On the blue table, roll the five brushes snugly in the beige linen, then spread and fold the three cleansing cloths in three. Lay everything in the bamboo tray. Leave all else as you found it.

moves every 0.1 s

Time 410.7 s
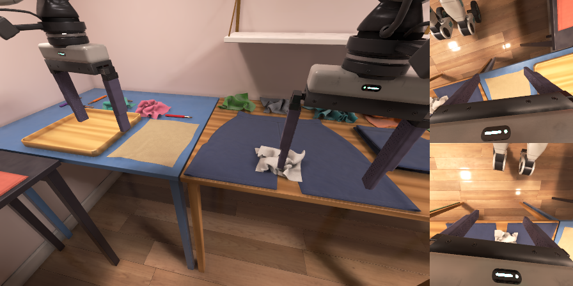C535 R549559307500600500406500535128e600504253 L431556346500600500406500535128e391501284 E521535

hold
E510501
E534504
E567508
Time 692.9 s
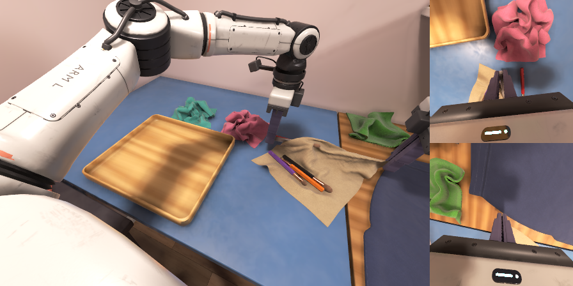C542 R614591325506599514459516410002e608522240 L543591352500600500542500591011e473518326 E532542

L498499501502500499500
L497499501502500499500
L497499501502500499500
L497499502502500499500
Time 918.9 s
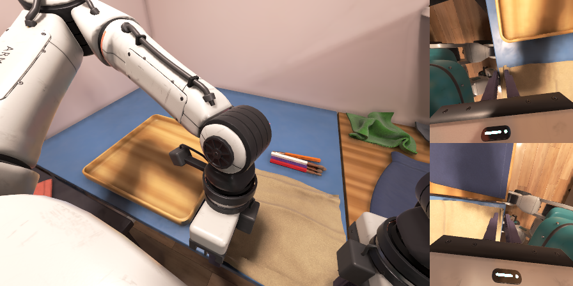C542 R547600256494599488458486410019e617524229 L503600277494599487541514590019e449511328 E532542

hold
hold
R499499498 L499499498
R499498497500500500503 L499498497500500500503
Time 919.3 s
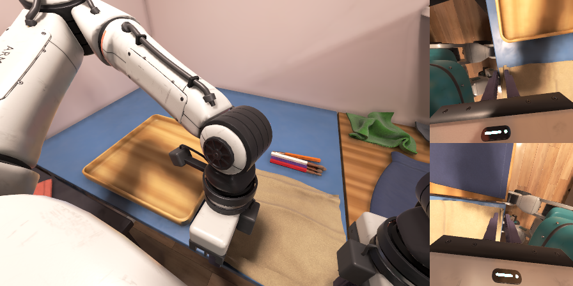C542 R547600256494599487458486410019e617524229 L503600277494599487541514590019e449510328 E532542

R498495496 L498495495
R497493495500500500507 L497492495500500500507
R498489496 L498489497
R501485498500500500504 L501486499500500500505
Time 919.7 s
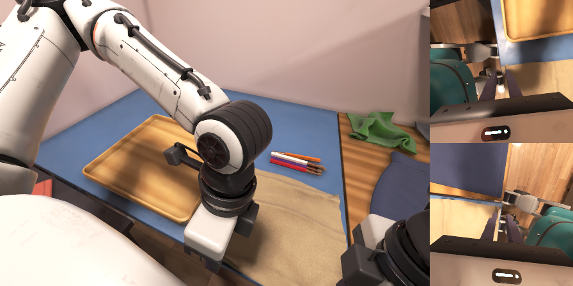C542 R546596254494599488458486410026e616522228 L502596275494599488541514590026e448509327 E532542

R506483501e501489492 L505483505
R511483504501500500500 L509483511501500500504
R519485507502500499500 L514486518502500499500
R527487510502500498500 L520488525503500498505e501497498
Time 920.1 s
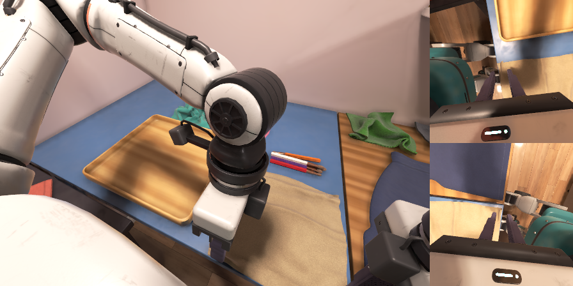C542 R551589256495599490458488410030e618519222 L506589279495599489542512590035e447507326 E532542

R532488511503500498500 L524489530503500498500e505496497
R534488511504500498500 L526490531504500499505e509496498
R535488512504500498500 L527490532504500499500e511498499
R534489512503500498500 L527490533504500498504e511499499
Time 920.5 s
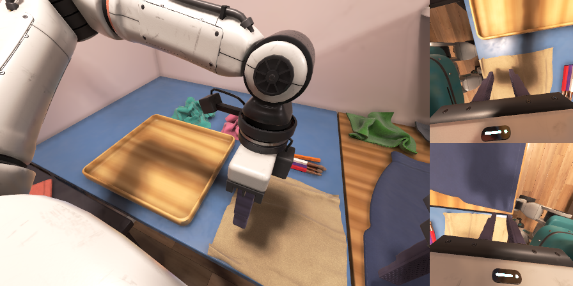C542 R566583261497600495458494409030e622519212 L517584293497600494542507591045e450505325 E532542

R534490512503500498500 L527491533504500498500e512500499
R533490513503500498500 L527493531504500498500e515500499
R531492514503500498500 L529497530e517502499
R528494516 L529500530502499499500
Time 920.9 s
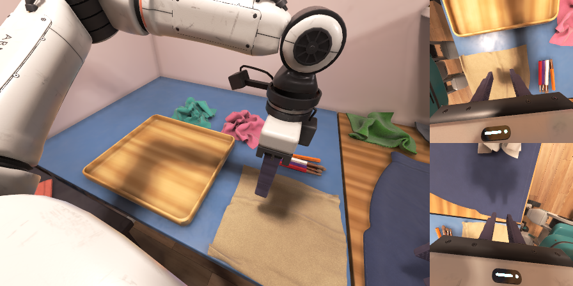C542 R580579267499600499458499409030e624520206 L529581307499600498542502591049e457506325 E532542

R526496517 L530503529502499499500
R524497518 L532505527
R523497518 L532507527501499499500
R522498518 L532507527e528509495
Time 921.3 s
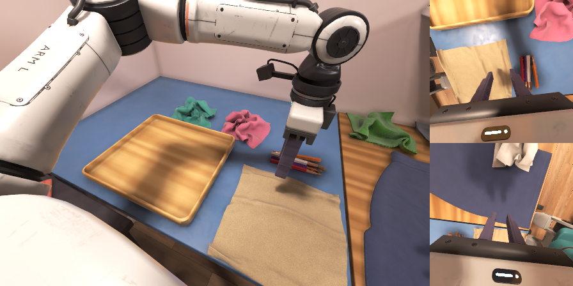C542 R592577275499600499458499409030e624521208 L543583320499600499541501591049e468510324 E532542

R522498518 L531507526501499499500e529510494
R521498516 L529507524501499499500e529511493
R517498514 L525509520
R513498511 L520511515501499499500
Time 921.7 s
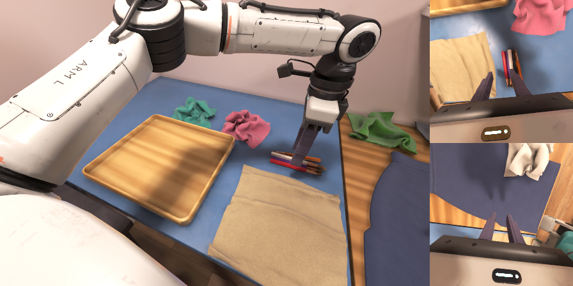C542 R600577282499600499458499409030e623521211 L555587330500600500539501592049e481515321 E532542

R509499508 L514512509
R505499505 L510512505
R503500502 L506509502
R501500501e500497497 L503507501500500500500
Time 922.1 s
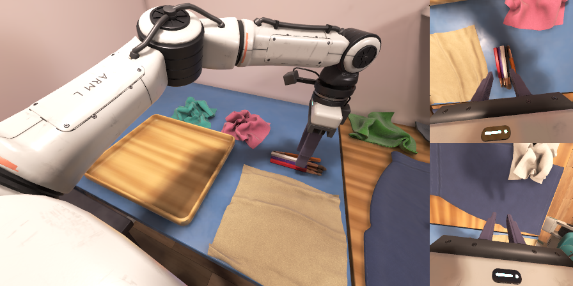C542 R603576284500600499458499409030e622521213 L560591333500600500539500592049e486520320 E532542

hold
L501501500
R500500500
hold
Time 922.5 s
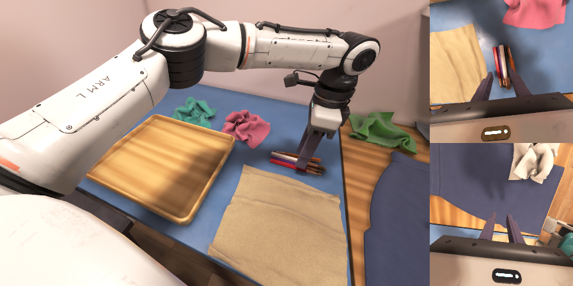C542 R603576284500600500458500409030e622521213 L560592333500600500539500592049e487520320 E532542

hold
L500503499
L501506498
L501508498
L501509498500501500500
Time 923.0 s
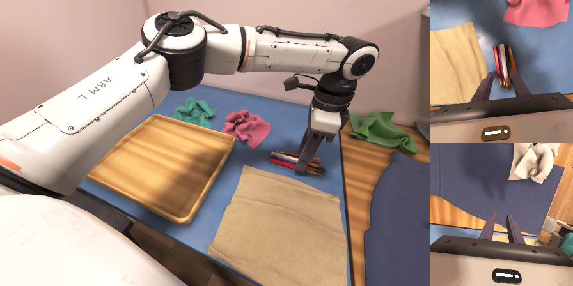C542 R603576284500600500458500409030e622521213 L561595333500600500539500592049e487521320 E532542

L501509499
L501508500
L501506500
L500506500
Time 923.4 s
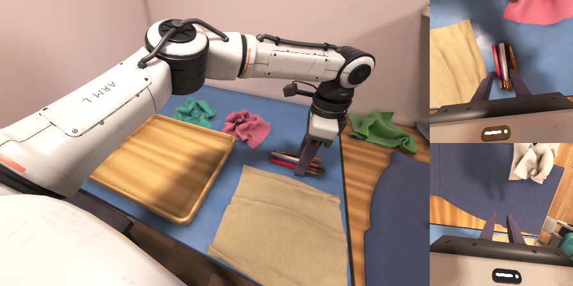C542 R603576284500600500458500409030e622521213 L561598332500600500540500592049e487523320 E532542

L500505501
L500505501
L500506501
L500506501
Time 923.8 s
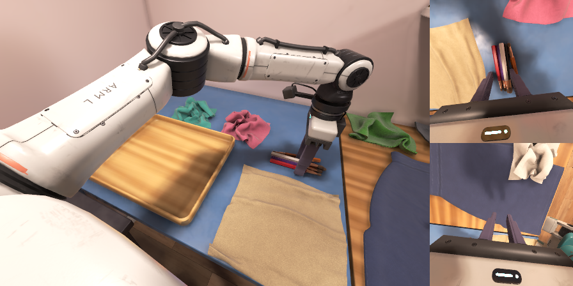C542 R603576284500600500458500409030e622521213 L561599333500600501540499592049e487524320 E532542

L500506501
hold
hold
L500504501
L500503501
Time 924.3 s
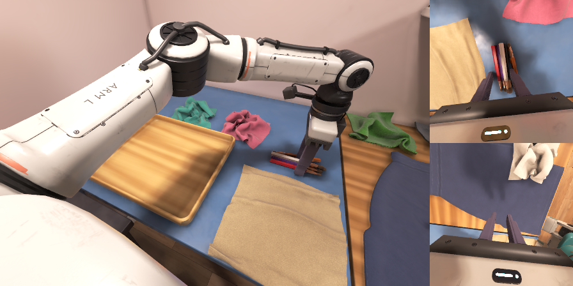C542 R603576284500600500458500409030e622521213 L561599333500600501540499592048e488524320 E532542

L500502501
L500500500e500497499
L500500501
L500500501499500500503
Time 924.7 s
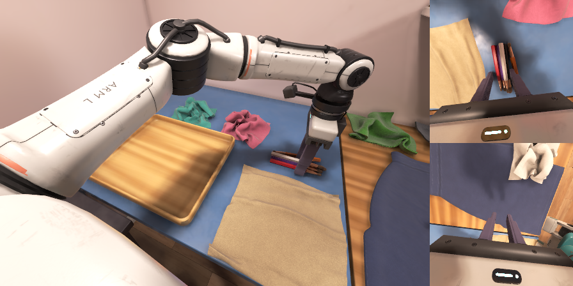C542 R603576284500600500458500409030e622521213 L561599333500600500540500592049e488523320 E532542

L500501501
L500501502500500500500
hold
L501502501
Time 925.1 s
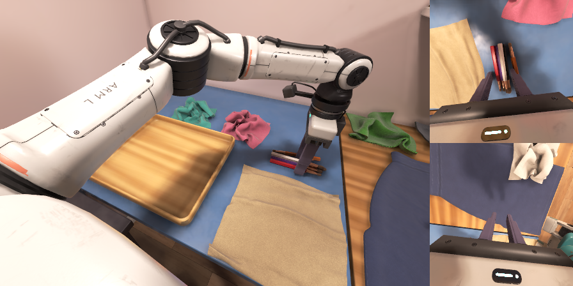C542 R603576284500600500458500409030e622521213 L561599333500600500540500592052e488523320 E532542

L501503501
L500504501
L500505500
L500505500
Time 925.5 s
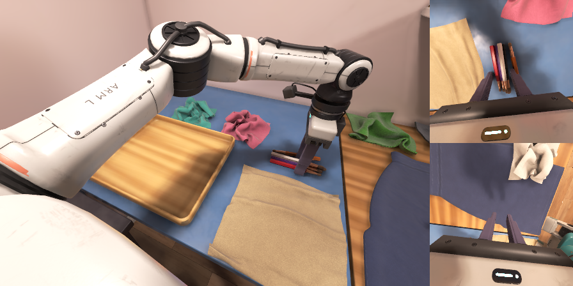C542 R603576284500600500458500409030e622521213 L562599334500600500540499592051e488524320 E532542

hold
hold
L500504501
L500501500
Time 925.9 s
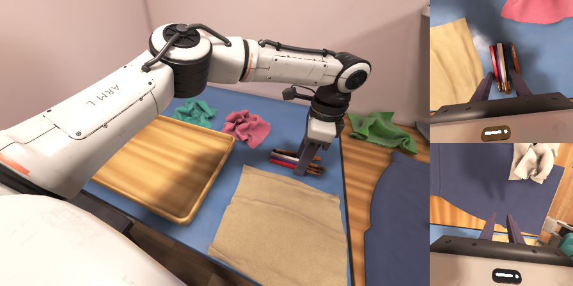C542 R603576284500600500458500409030e622521213 L561601334500600500540500592052e488524320 E532542

hold
L500499500
L500498500
L500497500
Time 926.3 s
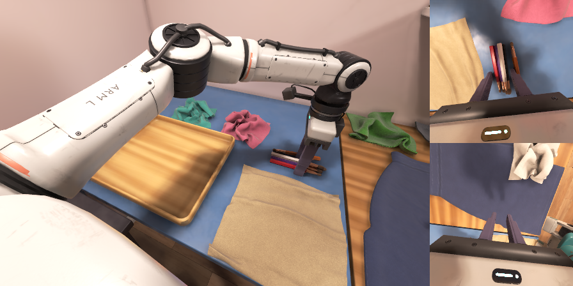C542 R603576284500600500458500409030e622521213 L562600334500600500540500592052e488524320 E532542

L500497500
L500498500
L499499499
L499500498
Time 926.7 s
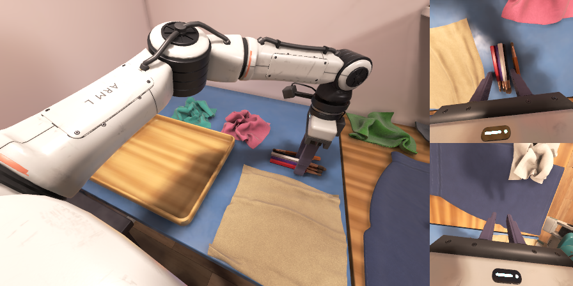C542 R603576284500600500458500409030e622521213 L561599333500600500540500592052e488524320 E532542

hold
L500501499
L499502499
L499503499
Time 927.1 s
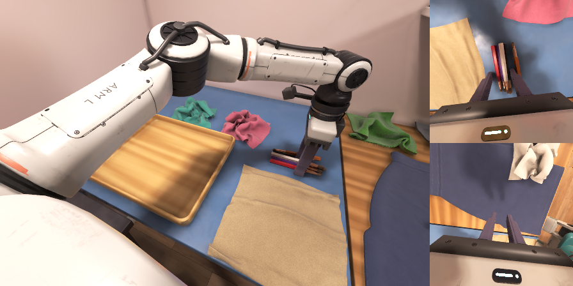C542 R603576284500600500458500409030e622521213 L561600333500600500540500592052e487524320 E532542

L500503500
hold
L500501500
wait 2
L500500500500500500497
hold
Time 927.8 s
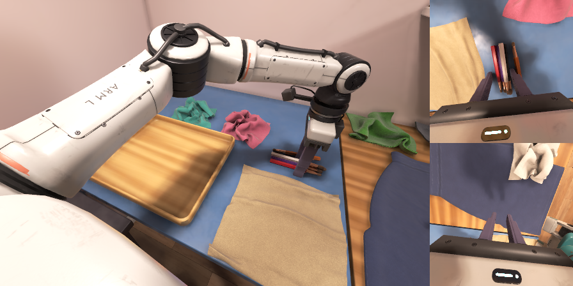C542 R603576284500600500458500409030e622521213 L561601333500600500540500592052e488524320 E532542

hold
hold
L500500501500500500497
hold
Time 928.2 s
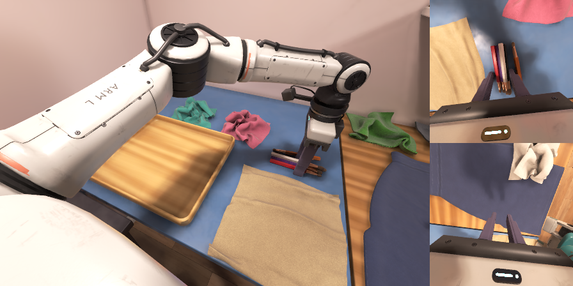C542 R603576284500600500458500409030e622521213 L561601333500600500540500592046e488524320 E532542

L500500500500500500497
hold
L501500500500500500497
hold
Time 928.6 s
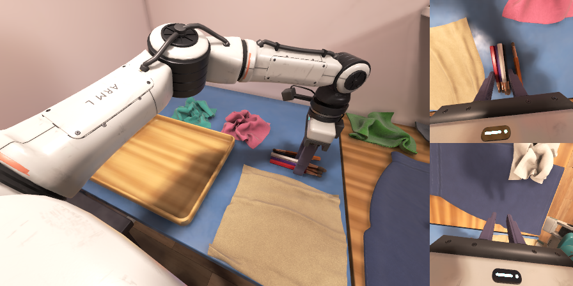C542 R603576284500600500458500409030e622521213 L561601333500600500540500592040e488524320 E532542

hold
hold
L499500500500500500497
hold
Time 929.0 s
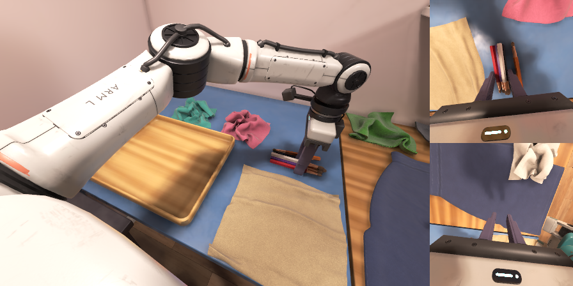C542 R603576284500600500458500409030e622521213 L561601333500600500540500592037e488524320 E532542

L500500500500500500497
hold
hold
hold
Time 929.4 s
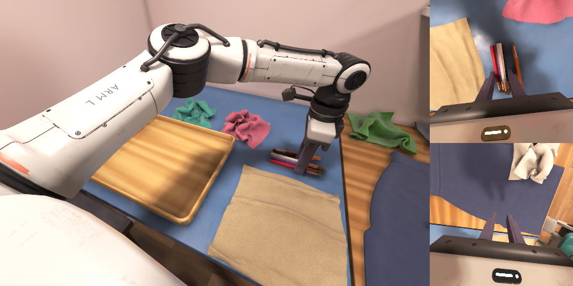C542 R603576284500600500458500409030e622521213 L561601333500600500540500592036e488524320 E532542

hold
hold
hold
hold
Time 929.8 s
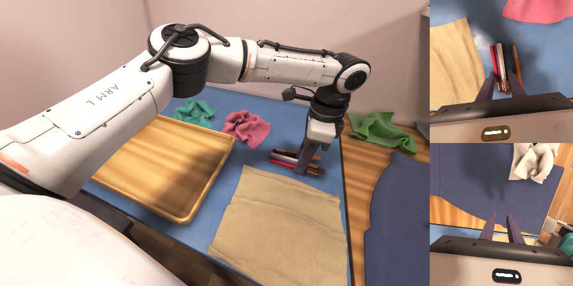C542 R603576284500600500458500409030e622521213 L561601333500600500540500592036e488524320 E532542

hold
hold
hold
hold
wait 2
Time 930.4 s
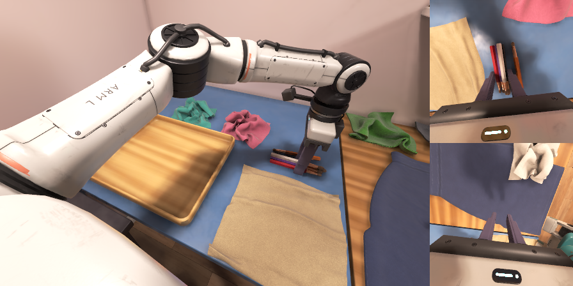C542 R603576284500600500458500409030e622521213 L561601333500600500540500592036e488524320 E532542

hold
hold
hold
hold
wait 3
